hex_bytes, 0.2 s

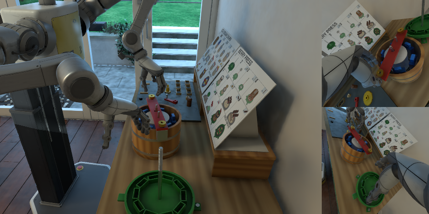R -100 406 543, 0 100 0, 78 0 63, 104, tips 9 -10 133, 25 112 135, 6 113 135, -11 113 131. L -31 450 930, -1 100 -1, -91 0 42, 47, tips 13 -19 134, 25 -82 136, 7 -82 136, -11 -43 72. Base. Camera 1463, 1 50 87, 100 -2 0

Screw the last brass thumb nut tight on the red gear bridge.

7FA7F58048008008000008008008008008008008008008008008008008088088568007F05A697F7F381A80080083C8008007FF800800800800800800800
